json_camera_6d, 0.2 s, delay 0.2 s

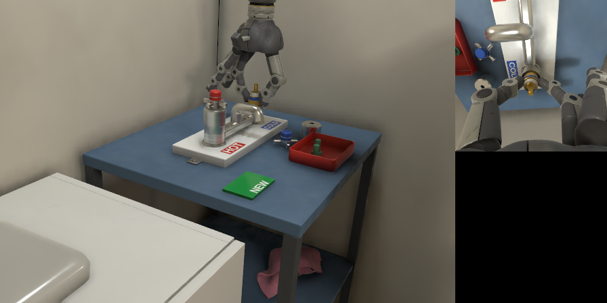R 66 -135 1072, -4 92 39, -78 -27 56, 25, tips 0 -26 175, 30 111 168, 0 23 178, -30 111 168. Base. Camera 369, 4 -92 -38
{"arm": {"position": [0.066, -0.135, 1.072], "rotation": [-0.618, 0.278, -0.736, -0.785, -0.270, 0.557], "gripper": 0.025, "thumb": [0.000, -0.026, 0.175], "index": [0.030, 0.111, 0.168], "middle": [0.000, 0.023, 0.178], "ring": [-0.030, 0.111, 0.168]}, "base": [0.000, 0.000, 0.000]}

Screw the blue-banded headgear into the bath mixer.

{"arm": {"position": [0.066, -0.136, 1.071], "rotation": [-0.994, 0.000, -0.110, -0.102, -0.388, 0.916], "gripper": 0.011, "thumb": [0.000, -0.004, 0.167], "index": [0.030, 0.100, 0.175], "middle": [0.000, -0.011, 0.162], "ring": [-0.030, 0.099, 0.175]}, "base": [0.000, 0.000, 0.000]}
